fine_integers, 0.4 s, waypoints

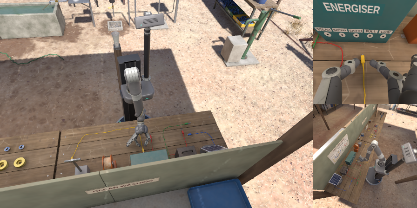R 538 -62 69, 68 -14 -72, -18 -98 2, 28, tips 0 -27 176, 30 125 157, 0 24 178, -30 122 159. Camera 1230 -258 1554, -57 24 -79, 32 94 6
53840,-6239,6877,28189,-2434,11412,2761,0,-2703,17612,3034,12465,15681,0,2388,17759,-3034,12214,15933

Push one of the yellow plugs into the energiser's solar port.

55338,-6158,4119,28166,-2717,11211,2723,0,-2697,17620,3034,12472,15674,0,2397,17754,-3034,12567,15588
